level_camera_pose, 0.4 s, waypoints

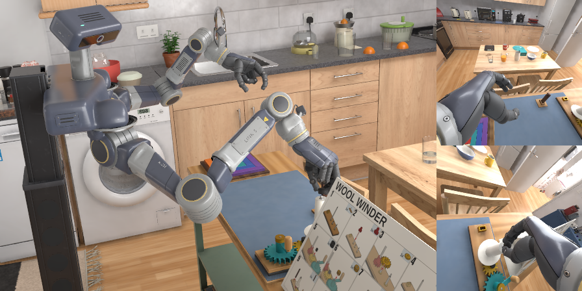R 222 584 1211, -1 100 0, 88 0 -47, 9, tips 15 32 124, 23 53 125, 6 59 125, -10 43 56, -22 42 51. L 87 424 1657, 28 76 -59, -91 0 -42, 50, tips 15 -15 124, 24 -79 125, 6 -80 125, -10 -40 66, -22 -39 59. Base. Camera 782, -3 35 94, 100 7 0
R556646553499600500588500453009t500500500i500500500m500500500r500500500l500500500 L522606664528576441409500458050t500500500i500500500m500500500r500500500l500500500 B500500500

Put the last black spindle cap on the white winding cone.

R555647553499600500588501453000t500508498i500499499m500494497l501499501 Ll500500499
